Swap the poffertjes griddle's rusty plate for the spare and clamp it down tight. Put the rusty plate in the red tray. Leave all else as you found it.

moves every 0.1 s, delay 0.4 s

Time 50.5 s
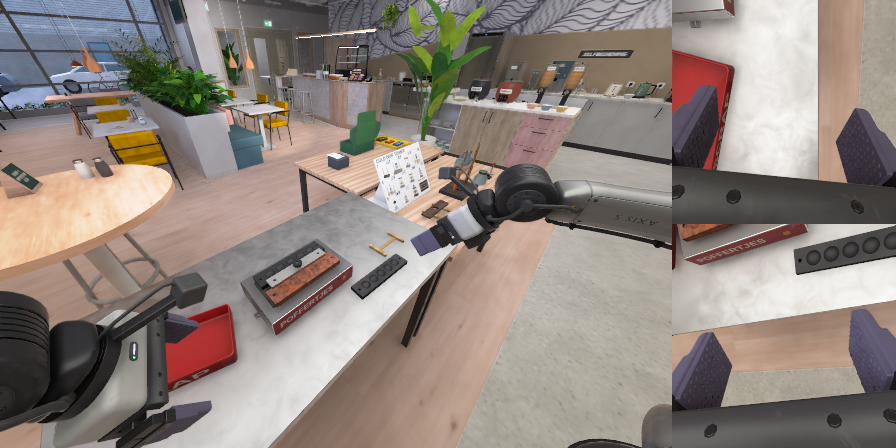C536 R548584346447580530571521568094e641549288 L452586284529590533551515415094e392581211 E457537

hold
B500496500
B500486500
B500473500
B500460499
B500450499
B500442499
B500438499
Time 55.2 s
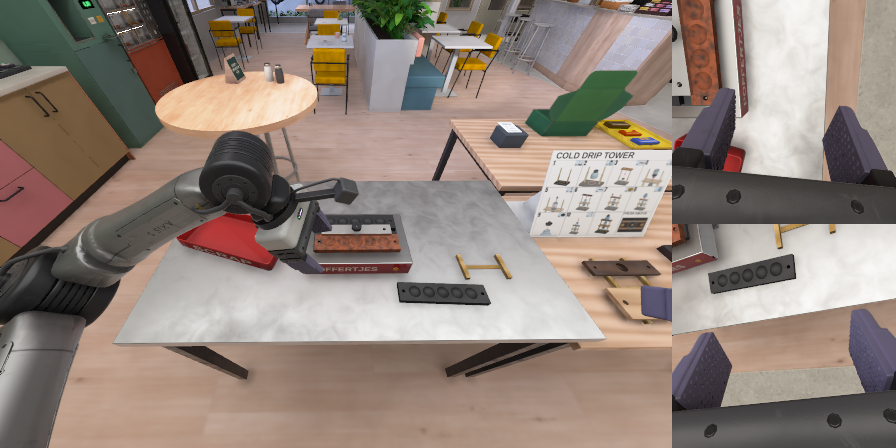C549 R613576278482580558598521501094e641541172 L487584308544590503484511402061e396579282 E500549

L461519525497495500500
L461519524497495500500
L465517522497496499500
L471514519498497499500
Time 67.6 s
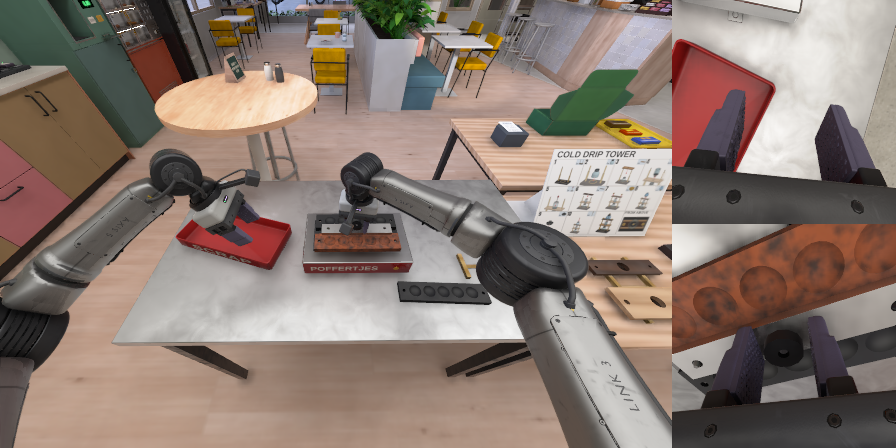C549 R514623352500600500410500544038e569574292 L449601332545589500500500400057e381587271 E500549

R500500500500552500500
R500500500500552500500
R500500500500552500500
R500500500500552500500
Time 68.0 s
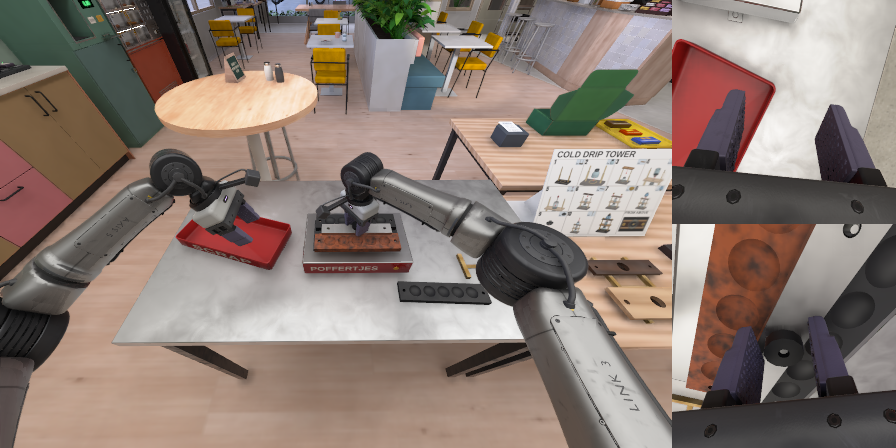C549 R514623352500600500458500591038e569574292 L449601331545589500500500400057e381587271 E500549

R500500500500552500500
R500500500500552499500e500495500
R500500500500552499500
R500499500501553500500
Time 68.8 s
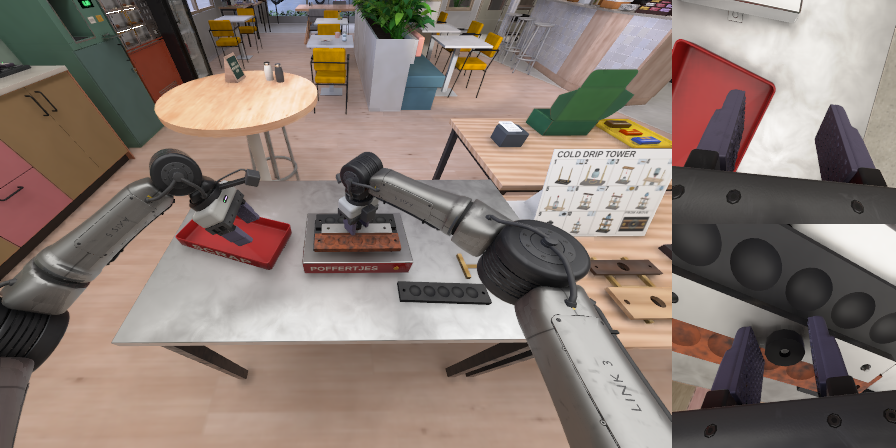C549 R514622352500600500591500542038e570573292 L449601332545589500500500400057e381587271 E500549

R500500500500552500500
R500500500500552500500
R500500500500552500500
R500500500500552500500
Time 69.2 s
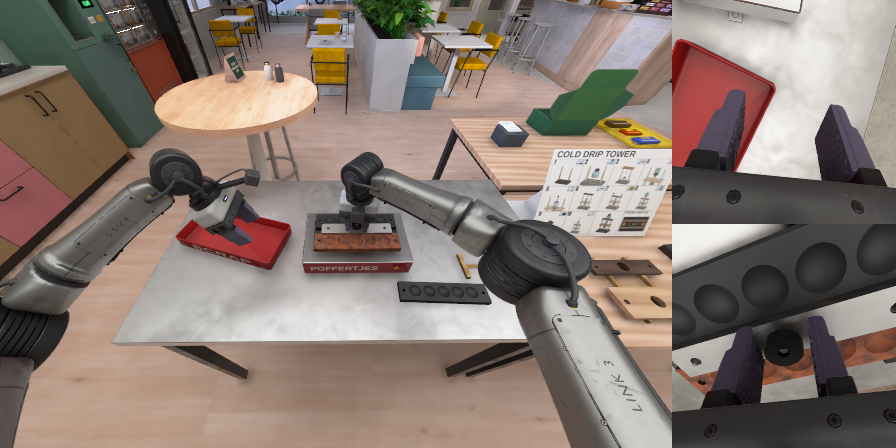C549 R514622352500600500591500458038e570573292 L449601331545589500500500400057e381587271 E500549

R500500500500547500500
R500500500500538500500
R500500500500525500500
R500500500500511500500
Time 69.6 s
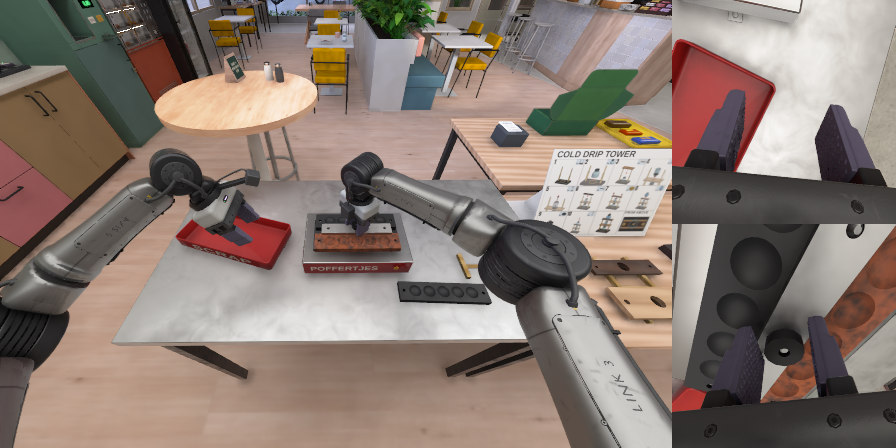C549 R514622352500600500544500410038e570573292 L449601331545589500500500400057e381587271 E500549

hold
hold
R500500500500500500462
hold
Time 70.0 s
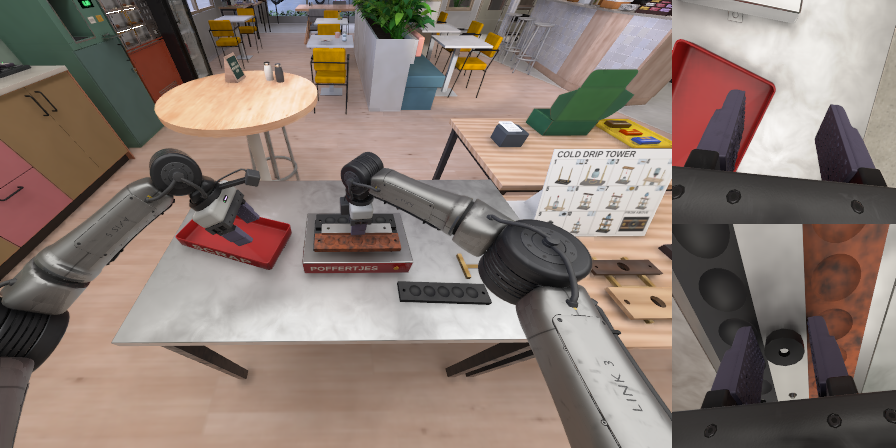C549 R514622352500600500506500400038e570573292 L449601331545589500500500400057e381587271 E500549

hold
hold
hold
hold
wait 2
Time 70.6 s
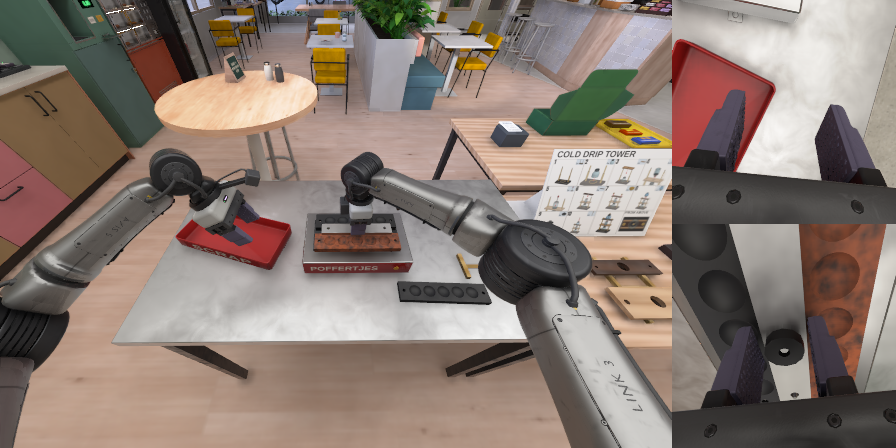C549 R514622352500600500505500400030e570573292 L449601331545589500500500400057e381587271 E500549

R500501500500498500500
R500500500500488500500
R500500500500475500500
R500500500500462500500
R500500500500453500500
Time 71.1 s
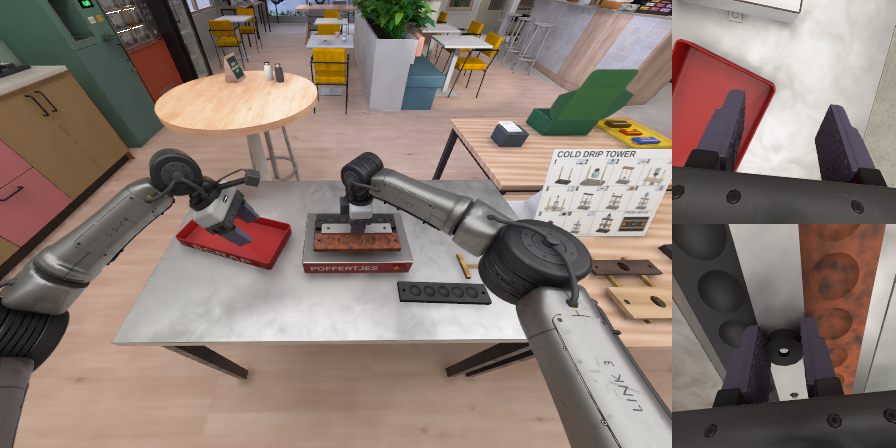C549 R514622352500600500507500400027e570573292 L449601331545589500500500400057e381587271 E500549

R500500500500449500500
R500500500500448500500
R500500500500448500500
R500500500500448500500
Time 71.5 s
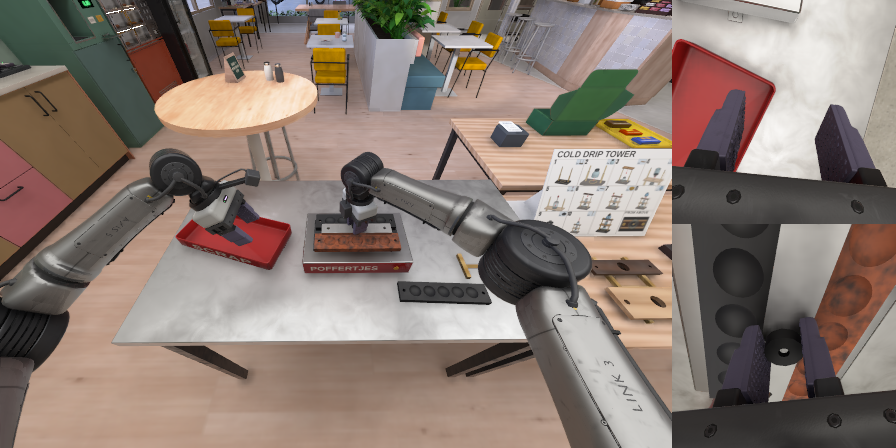C549 R514622352500600500563500422027e570573292 L449601331545589500500500400057e381587271 E500549

R500500500500447500500
R500500500500447500500
R500500500500448500500
R500500500500448500500
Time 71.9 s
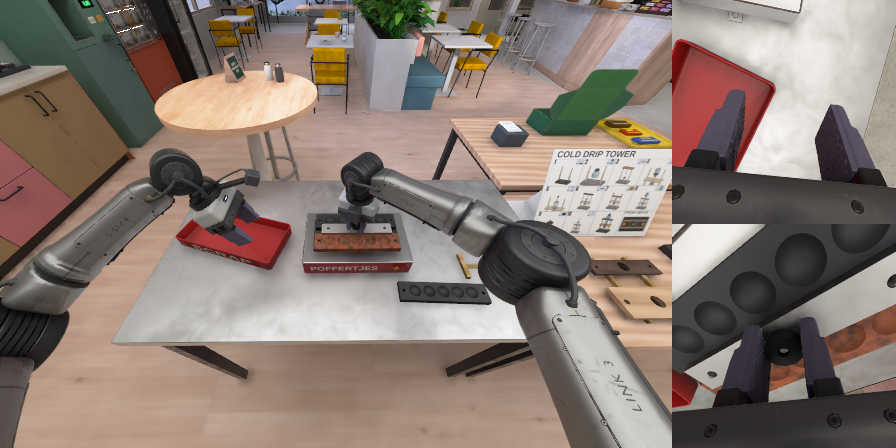C549 R514622352500600500599500489027e570573292 L449601331545589500500500400057e381587271 E500549

R500500500500448500500
R500500500500448500500
R500500500500447500500
R500500500500447500500
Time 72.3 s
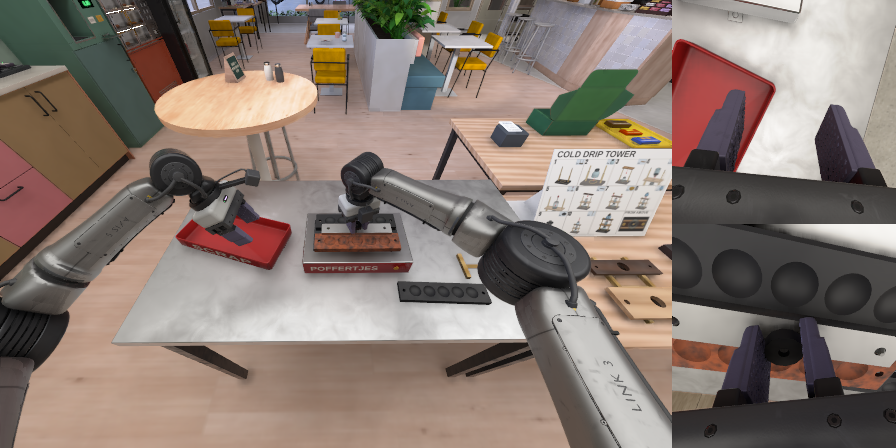C549 R514622352500600500584500554027e570574292 L449601331545589500500500400057e381587271 E500549

R500500500500448500500
R500500500500448500500
R500500500500448500500
R500500500500448500500
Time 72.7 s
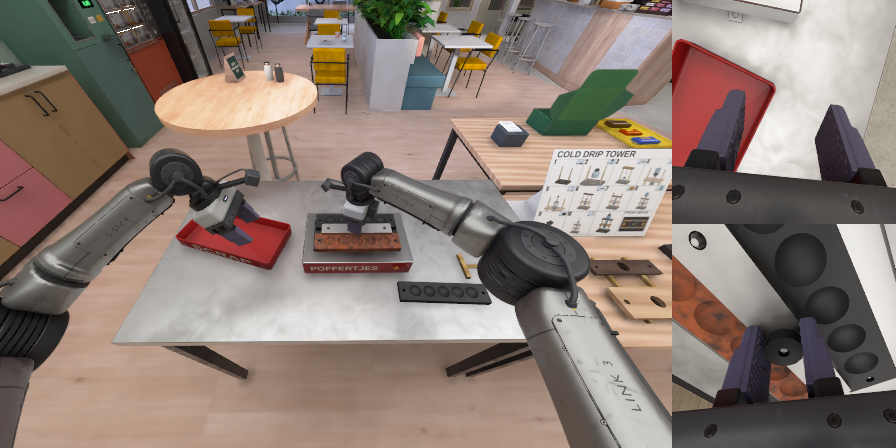C549 R514622352500600500521500598027e570574292 L449601331545589500500500400057e381587271 E500549

R500500500500448500500
R500500500500447500500
R500500500500447500500
R500500500500449500500
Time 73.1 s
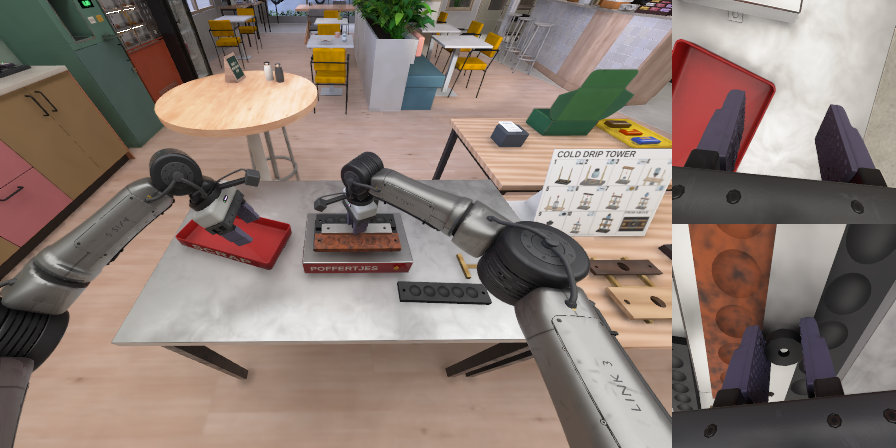C549 R514622352500600500446500584027e570574292 L449601331545589500500500400057e381587271 E500549

R500500500500458500500
R500500500500469500500
R500500500500482500500
hold
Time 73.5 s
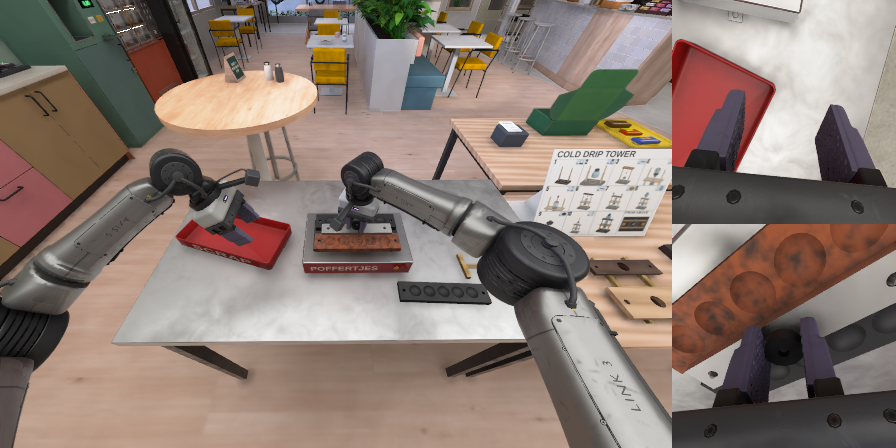C549 R514622352500600500403500522027e570574292 L449601331545589500500500400057e381587271 E500549

hold
hold
R500501500500500500511
hold
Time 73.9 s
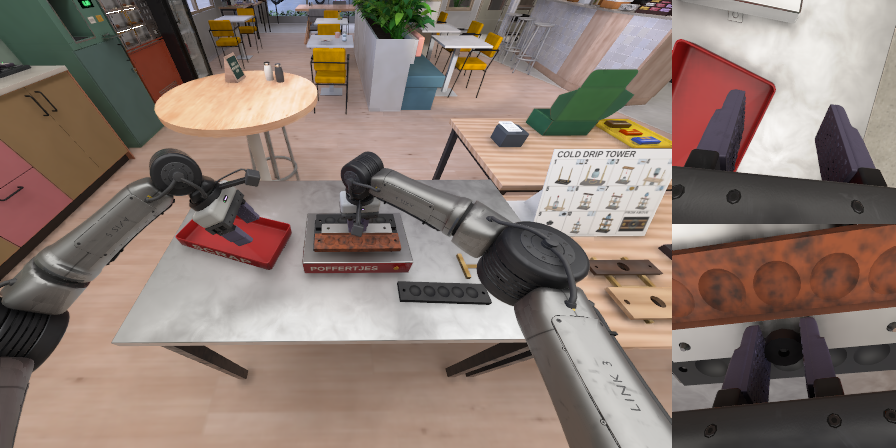C549 R514622352500600500400500492027e570574292 L449601331545589500500500400057e381587271 E500549

hold
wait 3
R500499500500507500500
R500499500500518500500
R500500500500531500500
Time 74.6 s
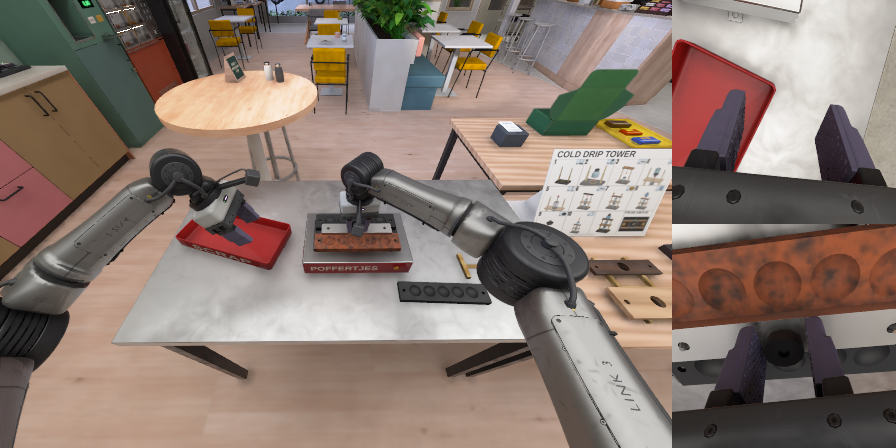C549 R514622352500600500400500492038e570574292 L449601331545589500500500400057e381587271 E500549

R500500500500543500500
R500500500500550500500
R500500500500552500500
R500500500500552500500
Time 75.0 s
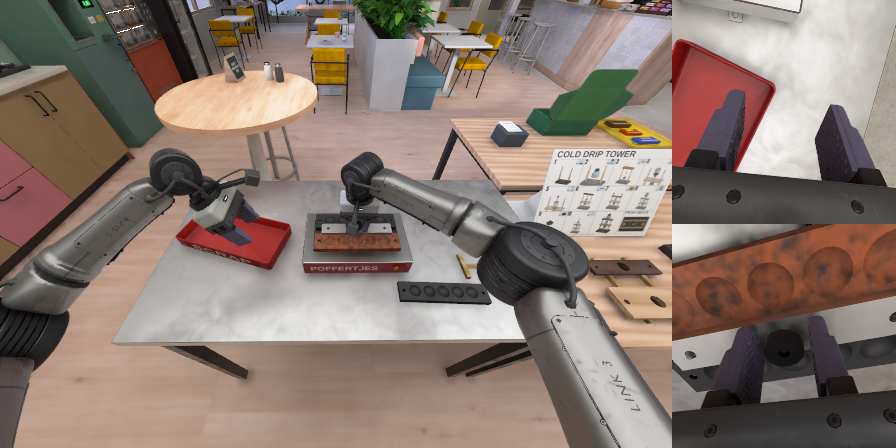C549 R514622352500600500402500518038e570574292 L449601331545589500500500400057e381587271 E500549

R500500500500552500500
R500500500500552500500
R500500500500552500500
R500500500500552500500
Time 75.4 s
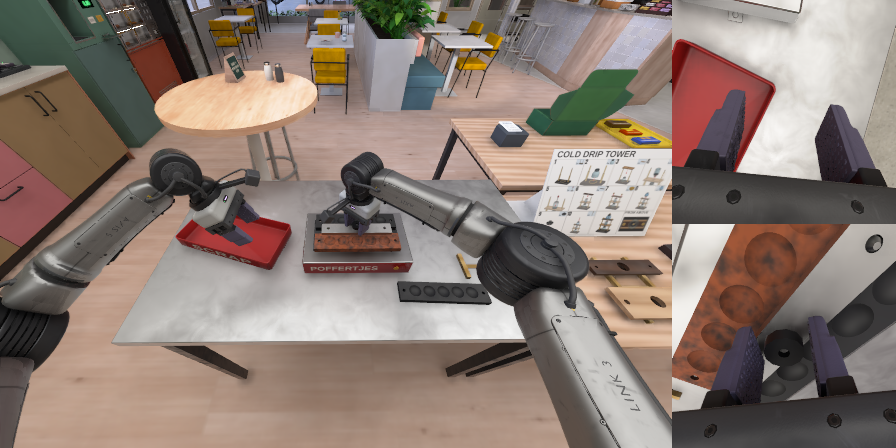C549 R514622352500600500442500581038e570574292 L449601331545589500500500400057e381587271 E500549

R500500500500552500500
R500500500500552500500e500495501
R500500500500552500500
R500499500501552500500
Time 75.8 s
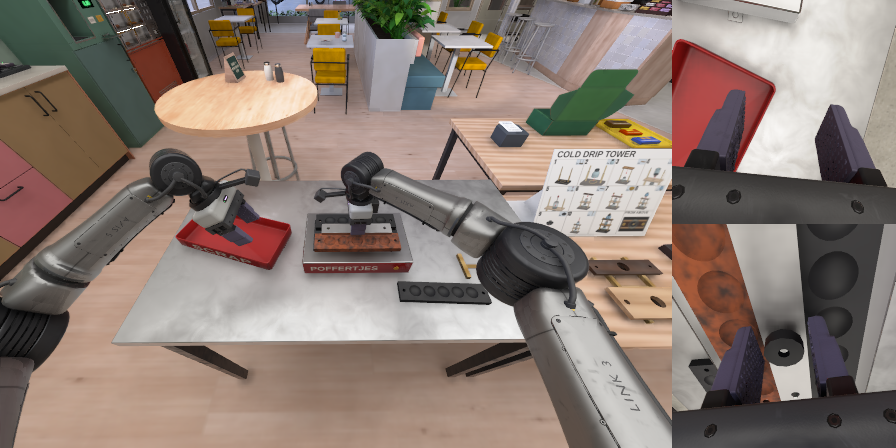C549 R514622352500600500525500597038e570574292 L449601331545589500500500400057e381587271 E500549

R500500500500553500500
R500500500500553500500
R499500500500552500500
R500500500500552500500
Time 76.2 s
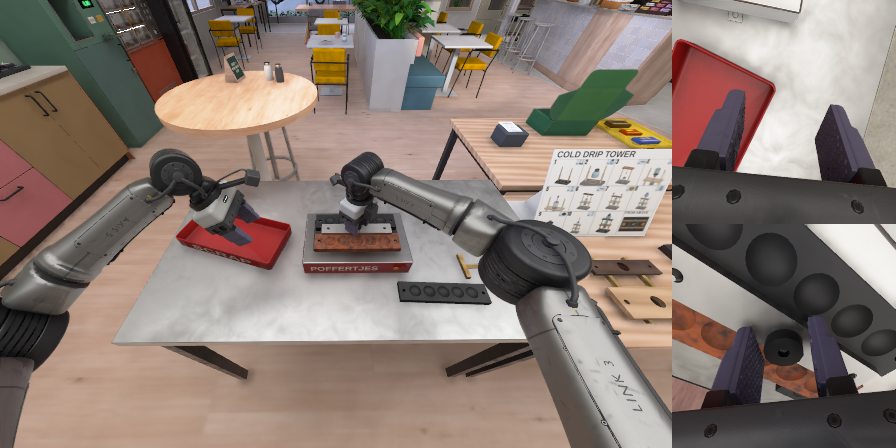C549 R514622352500600500580500560038e570573292 L449601332545589501500500400057e381587271 E500549

R500500500500552500500
R500500500500552500500
R500500500500552500500
R500500500500552500500
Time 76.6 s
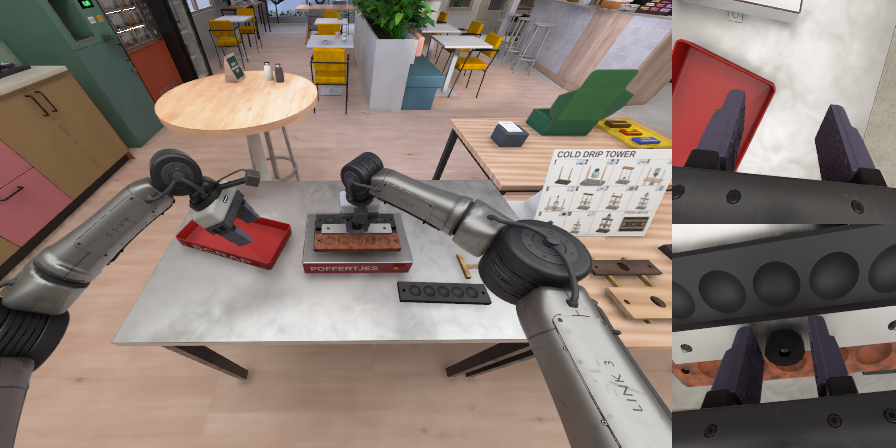C549 R514622352500600500599500486038e570573292 L449601331545589500500500400057e381587271 E500549

R500500500500552500500
R500500500500547500500
R500500500500538500500
R500500500500525500500
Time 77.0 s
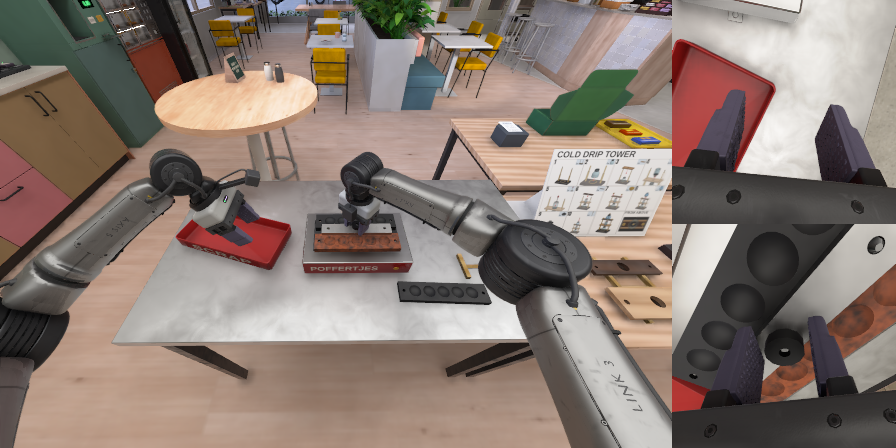C549 R514622352500600500560500420038e570573292 L449601331545589500500500400057e381587271 E500549

R500500500500511500500
hold
hold
R500500500500499500462
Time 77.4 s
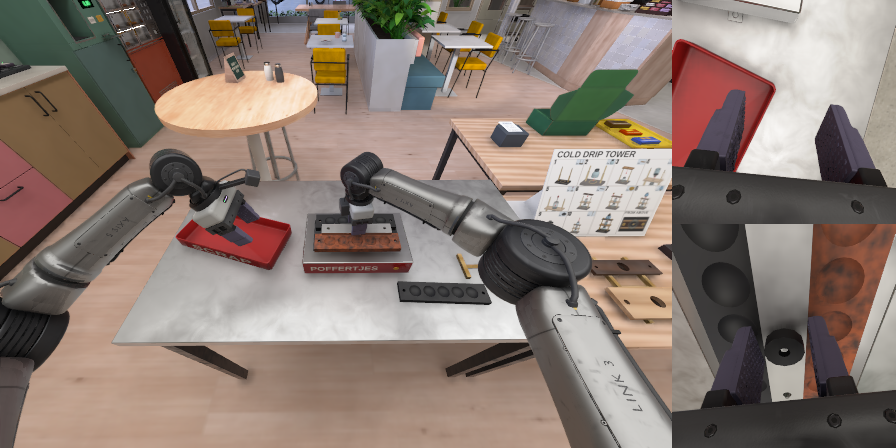C549 R514622352500600500508500400038e569573292 L449601331545589500500500400057e381587271 E500549

hold
hold
hold
hold
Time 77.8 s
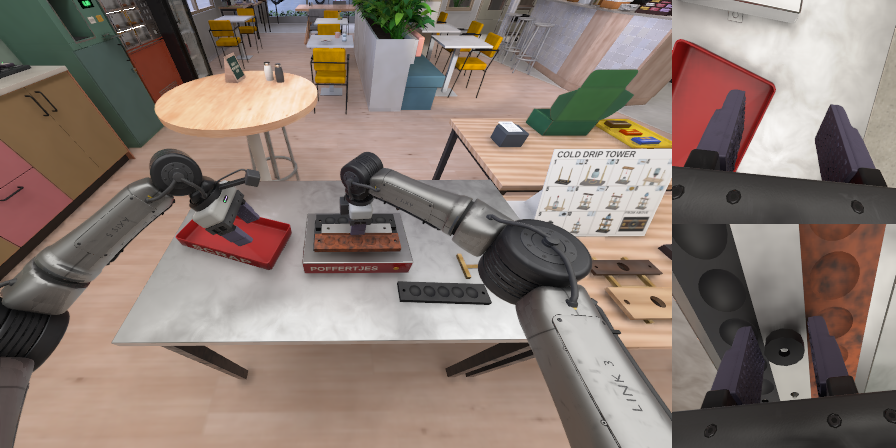C549 R514622352500600500506500400038e569573292 L449601331545589500500500400057e381587271 E500549

hold
R500500500
hold
R500500500500498500500
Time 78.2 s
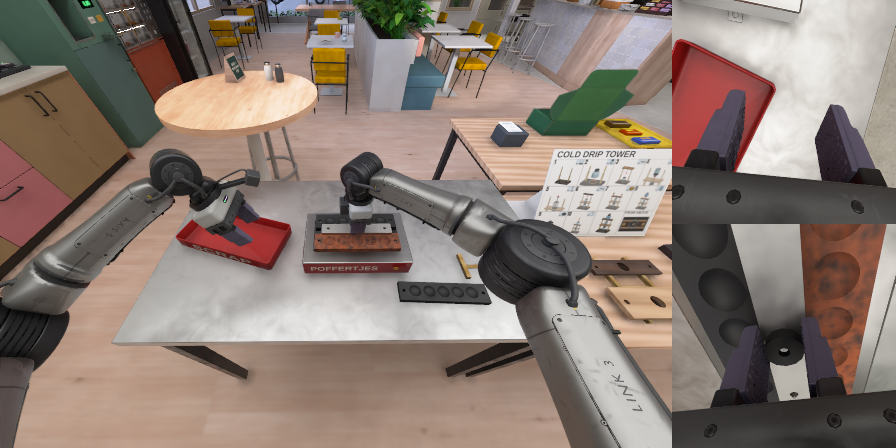C549 R514622352500600500506500400027e569573292 L449601331545589500500500400057e381587271 E500549

R500500500500488500500
R500500500500476500500
R500500500500463500500
R500500500500453500500
R500500500500449500500
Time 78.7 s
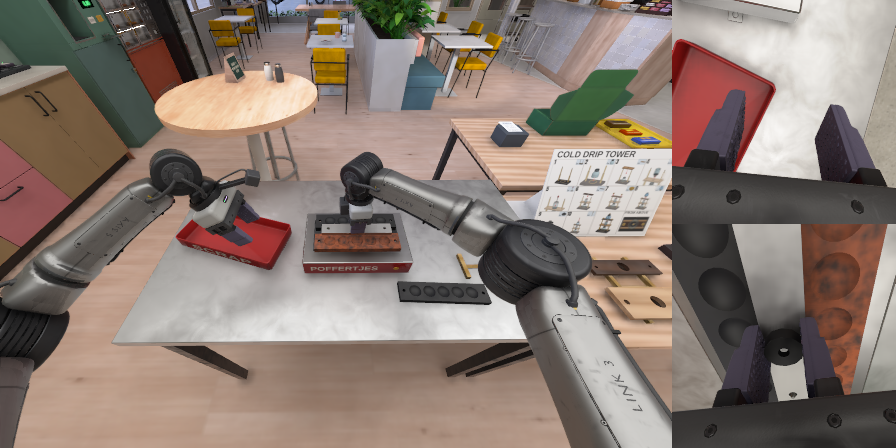C549 R514622352500600500518500402027e570573292 L449601331545589500500500400057e381587271 E500549

R500500500500448500500
R500500500499448500500
R500500500500448500500
R500500500500448500500
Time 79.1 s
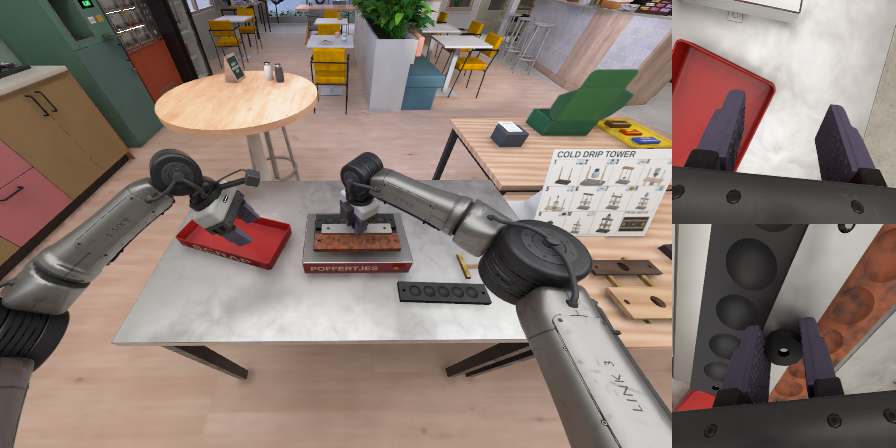C549 R514622352500600500570500429027e570573292 L449601331545589500500500400057e381587271 E500549

R500500500500448499500
R500500500500447499500
R500500500500447499500
R500500500500448499500
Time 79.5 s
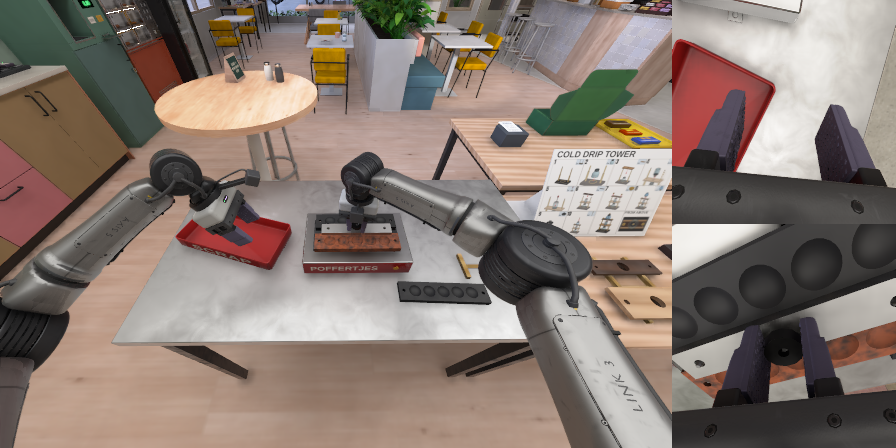C549 R514622352500600500600500499027e570573292 L449601332545589500500500400057e381587271 E500549

R500500500500448499500
R500500500500448499500
R499500500500448499500
R499500500500448499500
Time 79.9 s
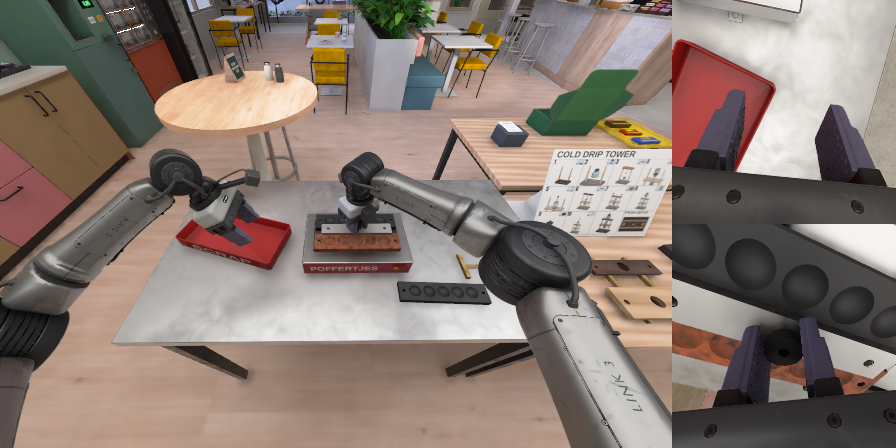C549 R514622352500600500565500576027e570574292 L449601331545589500500500400057e381587271 E500549

R499500500500447499500
R499500500500447500500
R500500500500448500500
R499500500501448500500
